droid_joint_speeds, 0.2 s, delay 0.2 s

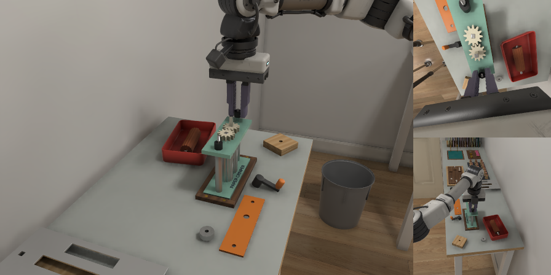R joints 37 107 -83 95 -73 95 -39, 741 119 137, 0 0 -100, 99 16 0, 15. Torso joints 532. Base. Camera 449 726 451, 46 -74 -49, -86 -51 -2

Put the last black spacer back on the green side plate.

[0.00, -0.03, -0.03, 0.02, -0.03, -0.03, 0.01, 1.00, 0.000, 0.000, 0.000, 0.00]
